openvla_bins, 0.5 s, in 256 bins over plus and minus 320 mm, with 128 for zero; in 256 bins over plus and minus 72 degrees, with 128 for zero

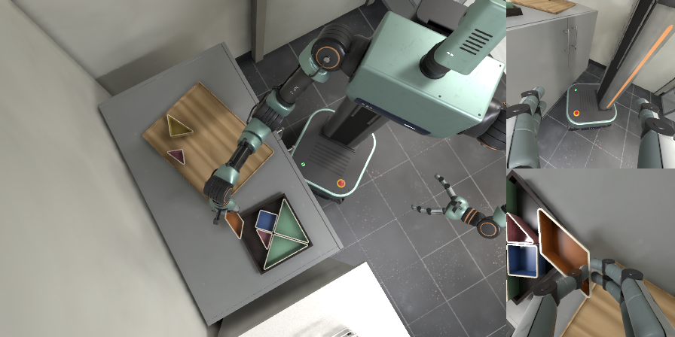R -99 155 1283, 4 38 92, -98 -16 10, 0, tips 0 -8 144, 12 6 146, -12 6 146. L 673 94 1349, -64 -47 62, 59 -81 0, 126, tips 0 75 145, 12 -74 147, -12 -74 147. Base. Camera 1393, 0 -17 -99

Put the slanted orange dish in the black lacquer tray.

155 161 124 128 129 136 1 128 128 128 128 128 128 128 128 128 128 128 128 128 128 128 255 128 128 128 128 128 128 128 128 128 128 128 128
